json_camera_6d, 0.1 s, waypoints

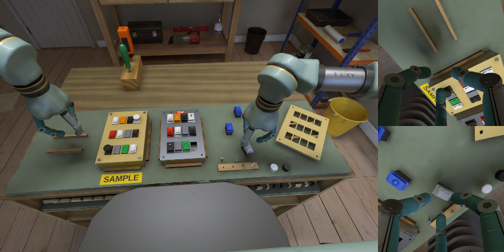R 197 37 578, 0 61 79, 28 76 -59, 38, tips 0 -27 147, 23 13 146, -23 14 146. L -352 6 536, 0 61 79, -6 -79 61, 37, tips 0 27 146, 23 -14 147, -23 -14 147. Base. Head -4 52. Camera 577, 0 -61 -79
{"right": {"position": [0.197, 0.037, 0.578], "rotation": [0.959, -0.220, 0.176, 0.282, 0.760, -0.585], "gripper": 0.038, "thumb": [0.000, -0.027, 0.147], "index": [0.023, 0.013, 0.146], "middle": [-0.023, 0.014, 0.146]}, "left": {"position": [-0.352, 0.006, 0.536], "rotation": [-0.998, 0.049, -0.034, -0.060, -0.792, 0.608], "gripper": 0.037, "thumb": [0.000, 0.027, 0.146], "index": [0.023, -0.014, 0.147], "middle": [-0.023, -0.014, 0.147]}, "base": [0.000, 0.000, 0.000], "head": [-0.067, 0.909]}

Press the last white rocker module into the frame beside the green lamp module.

{"right": {"position": [0.198, 0.039, 0.579], "rotation": [0.959, -0.225, 0.174, 0.284, 0.759, -0.586], "gripper": 0.038, "thumb": [0.000, -0.027, 0.147], "index": [0.023, 0.013, 0.147], "middle": [-0.024, 0.014, 0.147]}, "left": {"position": [-0.352, 0.007, 0.537], "rotation": [-0.998, 0.047, -0.034, -0.058, -0.795, 0.604], "gripper": 0.037, "thumb": [0.000, 0.026, 0.146], "index": [0.022, -0.013, 0.146], "middle": [-0.023, -0.013, 0.146]}, "base": [0.000, 0.001, 0.000], "head": [-0.067, 0.909]}
